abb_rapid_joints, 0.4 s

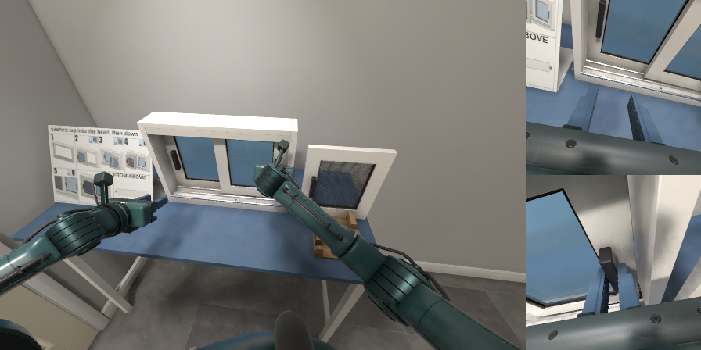R joints 49 -2 -53 76 -12 -71 58, 648 31 183, 87 -1 -49, -2 -100 -1, 13. L joints -19 65 3 130 17 -44 52, 469 354 184, 88 -1 -47, -1 -100 1, 40. Torso joints 435. Base. Head 7 38. Camera 116 10 576, 78 9 -61, 12 -99 0
T_ROB_R: MoveAbsJ [48.6,-2.3,-53.3,75.7,-11.8,-70.9,57.7], vmax, fine, tool0;
T_ROB_R: g_MoveTo 12.7;
T_ROB_L: MoveAbsJ [-18.7,64.7,3.0,129.6,17.2,-44.3,52.3], vmax, fine, tool0;
T_ROB_L: g_MoveTo 39.9;
Set_torso [434.8];
Set_base [0.0,0.0,0.0];
Set_head [6.8,37.8];

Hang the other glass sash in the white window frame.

T_ROB_R: MoveAbsJ [47.4,-1.4,-53.7,76.1,-13.1,-69.6,58.6], vmax, fine, tool0;
T_ROB_R: g_MoveTo 0.0;
T_ROB_L: MoveAbsJ [-19.0,64.6,3.2,129.7,17.1,-44.3,52.4], vmax, fine, tool0;
Set_base [0.0,0.1,0.0];
